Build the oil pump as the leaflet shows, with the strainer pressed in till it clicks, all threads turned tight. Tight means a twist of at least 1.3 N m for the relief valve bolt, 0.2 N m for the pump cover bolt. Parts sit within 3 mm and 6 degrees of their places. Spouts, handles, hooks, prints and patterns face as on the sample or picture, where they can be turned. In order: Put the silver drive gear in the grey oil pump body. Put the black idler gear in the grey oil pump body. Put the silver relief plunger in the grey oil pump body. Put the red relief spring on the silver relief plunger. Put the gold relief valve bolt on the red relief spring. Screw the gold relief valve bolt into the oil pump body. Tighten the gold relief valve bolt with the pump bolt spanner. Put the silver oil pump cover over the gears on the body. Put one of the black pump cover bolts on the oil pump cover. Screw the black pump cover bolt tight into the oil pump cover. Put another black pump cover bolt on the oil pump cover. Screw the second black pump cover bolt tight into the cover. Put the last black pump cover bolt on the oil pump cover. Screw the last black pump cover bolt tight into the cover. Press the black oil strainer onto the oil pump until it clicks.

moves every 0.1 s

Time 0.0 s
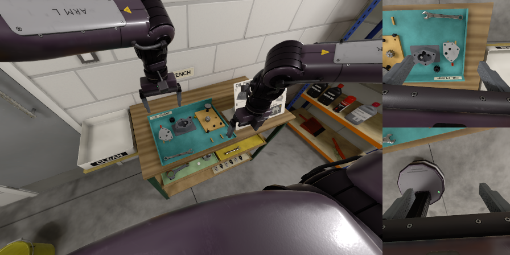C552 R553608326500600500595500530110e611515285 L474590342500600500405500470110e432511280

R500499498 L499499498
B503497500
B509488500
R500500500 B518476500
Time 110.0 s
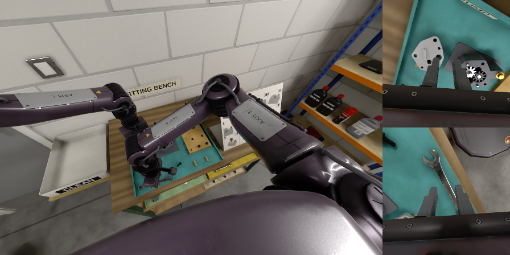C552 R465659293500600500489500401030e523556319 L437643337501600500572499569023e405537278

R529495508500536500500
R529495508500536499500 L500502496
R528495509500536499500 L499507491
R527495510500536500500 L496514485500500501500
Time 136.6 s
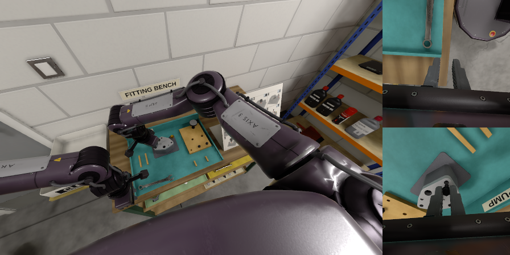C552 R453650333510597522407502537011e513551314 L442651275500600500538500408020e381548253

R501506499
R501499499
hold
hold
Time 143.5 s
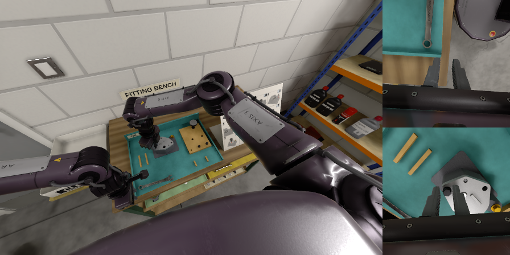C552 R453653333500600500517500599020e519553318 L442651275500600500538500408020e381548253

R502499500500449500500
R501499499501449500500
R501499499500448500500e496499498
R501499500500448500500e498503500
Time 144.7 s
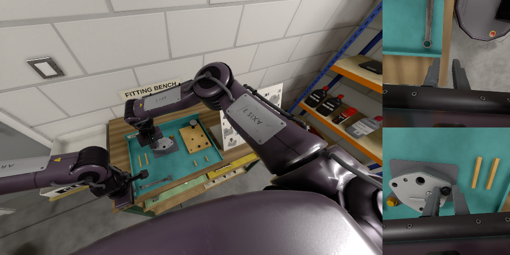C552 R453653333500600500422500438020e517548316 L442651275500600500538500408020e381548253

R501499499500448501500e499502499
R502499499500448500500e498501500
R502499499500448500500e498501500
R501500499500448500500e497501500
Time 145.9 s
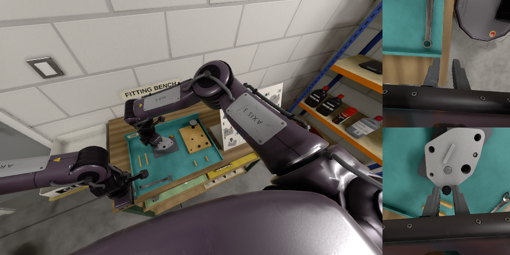C552 R453653333500600500583500445020e517547316 L442651275500600500538500408020e381548253

hold
hold
hold
hold
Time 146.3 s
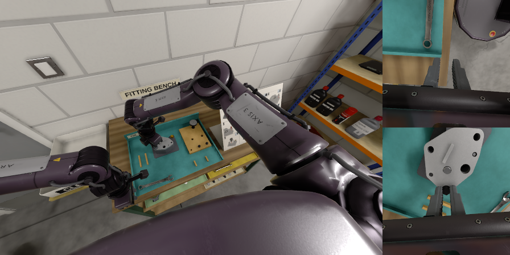C552 R453653333500600500583500444012e517547316 L442651275500600500538500408020e381548253

hold
R501500499500503500500
R501500499500522500500
R501500499500542500500
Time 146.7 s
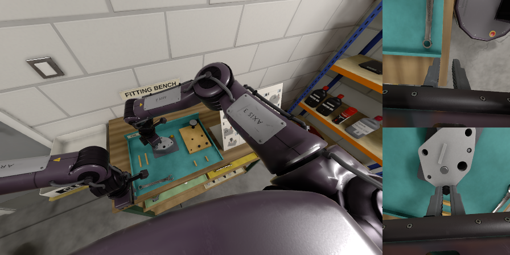C552 R453653333500600500567500426011e517548316 L442651275500600500538500408020e381548253

R502500499500551500500
R502500499500552500500
R502500499500552500500
R502500499500552500500
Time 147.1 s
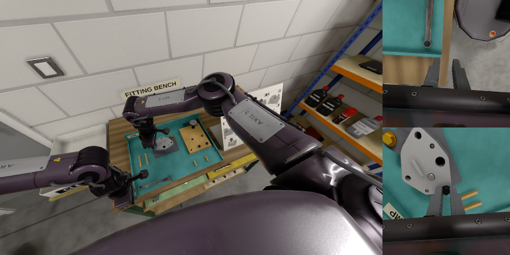C552 R453653333500600500493500400011e520554318 L442651275500600500538500408020e381548252

R502500498500552500500
R502500498500552500500e499507499
R502500498499552500500e499501498
R502500498500552500500e499502498
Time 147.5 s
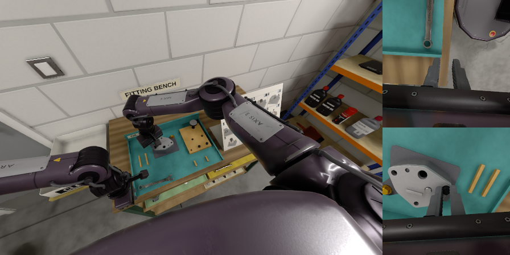C552 R453653333500600500423500436011e521558318 L442651274500600500538500408020e381548252

R502500498500552500500e497503499
R501500497499552500500e496500498
R501500497500552500500e497501498
R501500497500552500500e498502498
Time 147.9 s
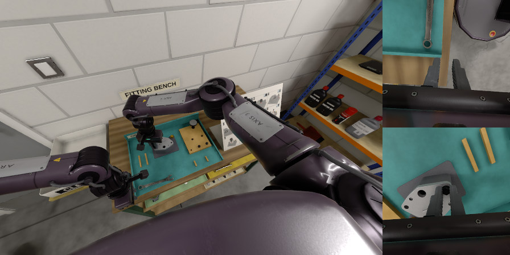C552 R453653333500600500401500511011e521558318 L442651274500600500538500408020e381548252

R501500497499552500500e497501498
R501500497499552500500e498502498
R500500497500551500500e497501498
R500500498500551501500e498500499
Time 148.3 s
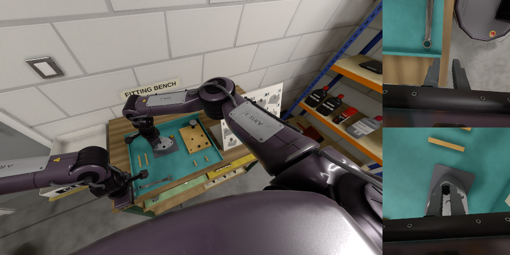C552 R453653333500600500439500579011e520557318 L442651275500600500538500408020e381547252

R500500498500552501500e499502499
R500500498500552500500e496503498
R500500498500552501500e499499499
R500500498500552501500
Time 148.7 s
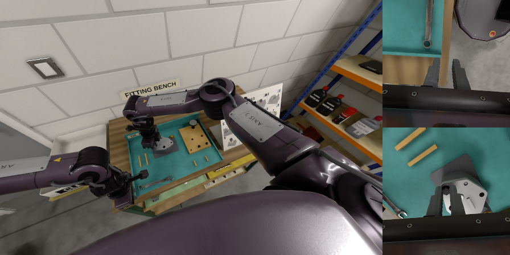C552 R453653333500600500505500600011e520558318 L442651275500600500538500408020e381548252

R500500498500551500500e498503498
R500500499500552501500e496498500
R500500499500552501500e497501500
R500500499500548500510
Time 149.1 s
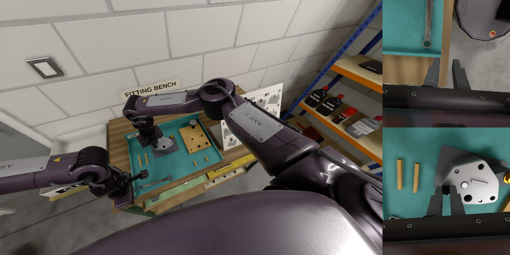C552 R453653333500600500575500566011e520558318 L442651275500600500538500408020e381548253

R500500499500530501509
R500500499500510501500
hold
hold
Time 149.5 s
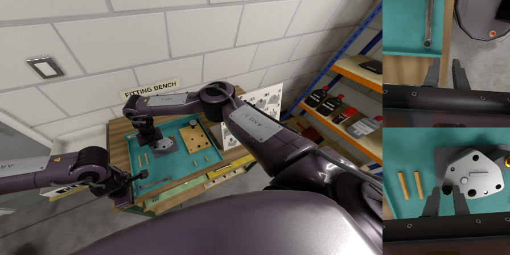C552 R453653333500600500590500543021e521560318 L442651275500600500538500408020e381548252

hold
R502498500
hold
hold
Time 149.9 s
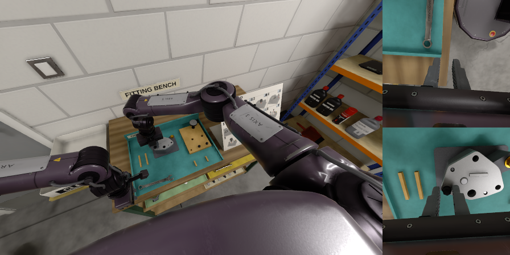C552 R453653333500600500590500544020e521560318 L442651275500600500538500408020e381548253

hold
R501499499500478500500
R501499499500455500500e493489498
R501499499500448500500
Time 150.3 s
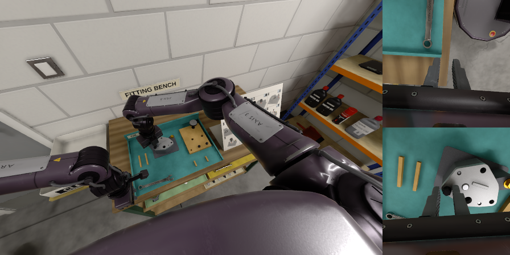C552 R453653333500600500563500578020e520558318 L442651275500600500538500408020e381548252

R502499499500448500500
R502500499500448501500e494487499
R502499499500448501500
R502499499501448500500
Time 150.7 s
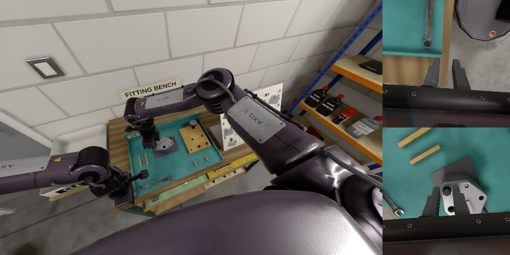C552 R453653333500600499497501600020e519552317 L442651275500600500538500408020e381548253

R501499499501448500500
R501499499500448500500
R501499500500448500500e496499498
R501499500500448501500e500504500
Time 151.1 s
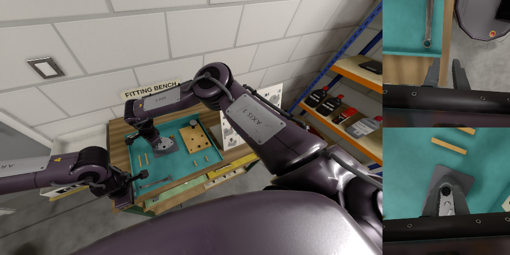C552 R453654333500600500420500559020e517548316 L442651275500600500538500408020e381548253

R502500499500448501500e500502500
R502499499501448500500e498501499
R501499499501448500500e498502500
R501499499500448500500e498501500
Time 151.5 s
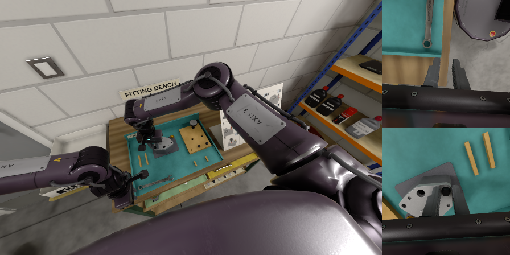C552 R453653333500600500401500483020e517548316 L442651275500600500538500408020e381548253

R501499499500448500500e498501500
R501499499500448500500e498502500
R502499499500448500500e499503500
R501499499500448500500e498502500
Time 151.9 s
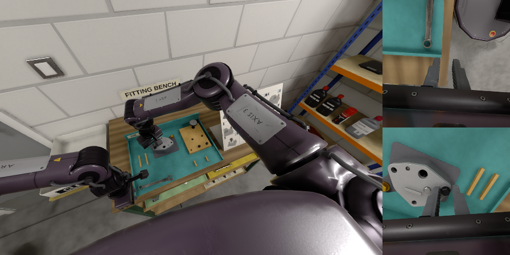C552 R453653333500600500436500423020e517548316 L442651275500600500538500408020e381548253

R501499500500448500500e497501499
R502499500500448501500e499499499
R502499499500448501500e500500500
R502500499500448500500e498504499
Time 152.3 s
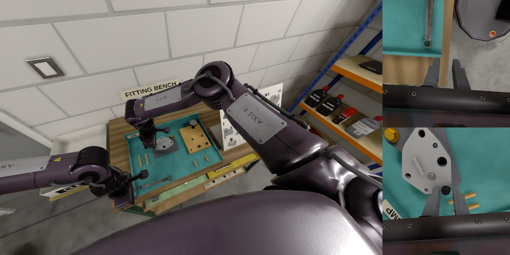C552 R453653333500600500521500402020e517547316 L442651275500600500538500408020e381548253

R501500499500448500500e497503499
R501499499500448500500e497500499
R501499499500452500500
R501499499500470500500
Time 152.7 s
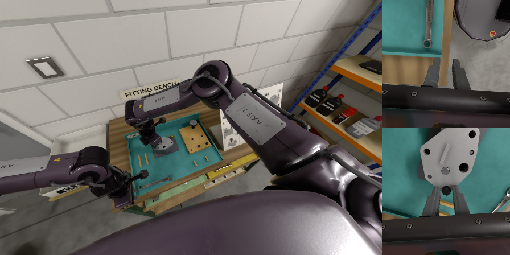C552 R453653333500600499581500441020e516546316 L442651275500600500538500408020e381548253

R501499499
R502499499
R502499499500500500480
hold
hold
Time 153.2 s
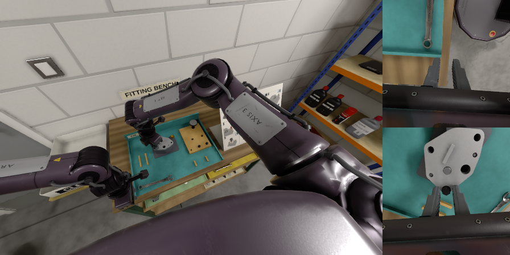C552 R453653333500600500583500444020e516545315 L442651275500600500538500408020e381548253

hold
hold
hold
R501499499500504501500
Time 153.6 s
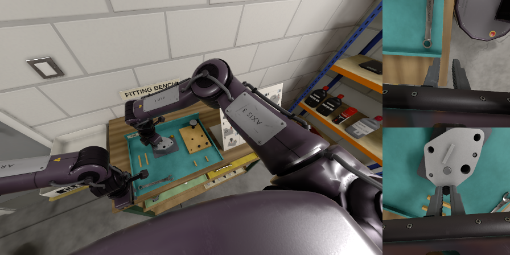C552 R453653333500600500583500444011e516545315 L442651275500600500538500408020e381548253

R501500499500523501500
R501500499500542500500
R501500499500550500500
R501500499500552500500
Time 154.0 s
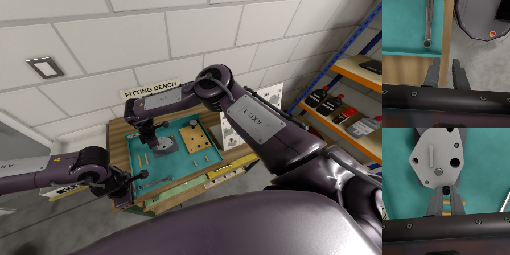C552 R453653333500600500551500414011e518550317 L442651275500600500538500408020e381548253

R502500499500552500500
R502500499500552500500
R502500498500552500500
R502500498500552500500
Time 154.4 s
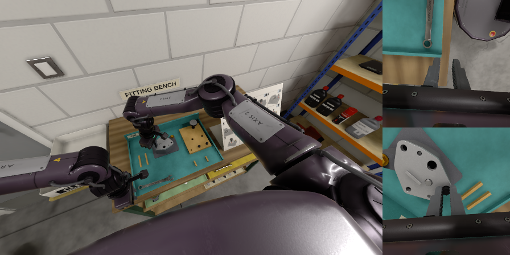C552 R453653333500600500464500407011e521556318 L442651275500600500538500408020e381548252

R502500498500552500500e498508499
R501500498500552500500e496502498
R501500498499552500500e496501498
R501500498499551500500e497501498
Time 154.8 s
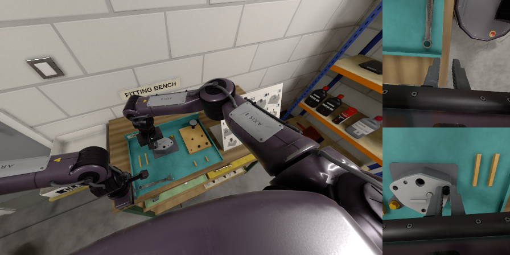C552 R453654333500600500408500462011e521558318 L442651274500600500538500408020e381548252

R501500498500552500500e498500498
R501500498500552500500e499501498
R501500498499552500500e498502498
R501500498499552500500e498501498
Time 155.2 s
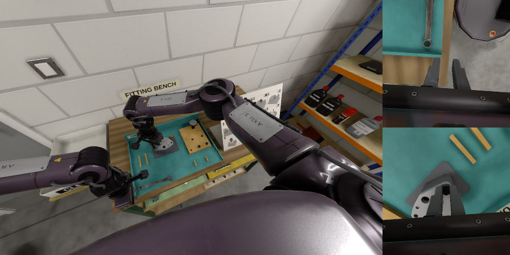C552 R453654333500600500408500540011e521558318 L442652275500600500538500408020e381548252

R501500498499552500500e498501498
R500500498499552500500e497501498
R500500498499552500500e497501498
R500500498500552501500e497502500
